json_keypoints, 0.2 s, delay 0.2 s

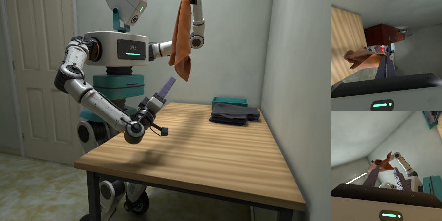R 486 -146 1028, -9 84 54, -74 31 -60, 52. L 466 8 1379, 32 -80 -50, 19 -47 86, 4. Base. Camera 997 -857 1120, -58 79 -22, 80 59 2
{"right": {"points": [496.2, -246.8, 963.5, 512.3, -157.6, 1050.0, 458.9, -135.2, 1006.7]}, "left": {"points": [427.9, 104.3, 1439.8, 468.3, 2.3, 1389.8, 463.8, 13.5, 1369.1]}, "base": [0.0, 0.0, 0.000]}

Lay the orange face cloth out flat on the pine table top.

{"right": {"points": [487.0, -213.8, 960.3, 512.4, -138.5, 1057.2, 453.5, -111.8, 1024.9]}, "left": {"points": [427.4, 94.7, 1470.2, 461.6, -8.7, 1418.8, 458.4, 0.8, 1401.5]}}
